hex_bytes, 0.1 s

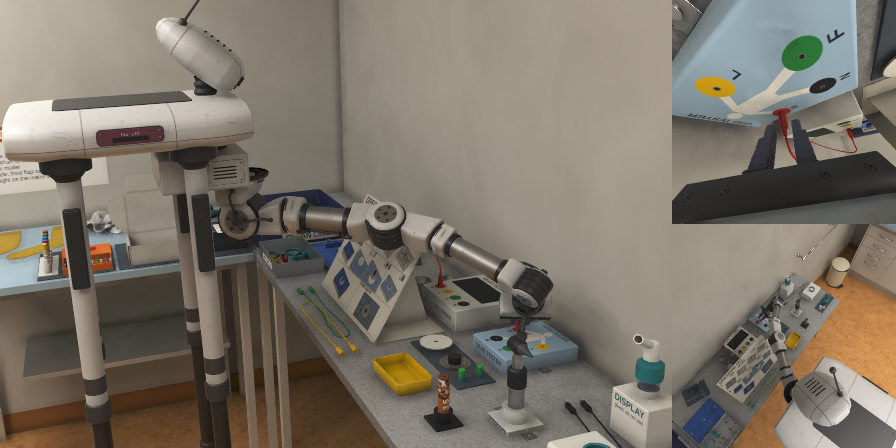R 409 757 1659, 8 66 75, -99 -1 11, 22. Base. Camera 836, -1 29 96, 100 3 0

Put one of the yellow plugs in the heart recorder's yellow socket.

7F082A7AE7D28C77B6CBB800800800
